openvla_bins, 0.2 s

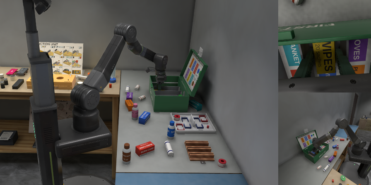R 137 -16 1943, -4 91 42, -6 -42 91, 43. Base. Camera 1642, 4 -91 -42

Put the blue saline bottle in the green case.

129 108 119 128 128 128 99 128 128 128
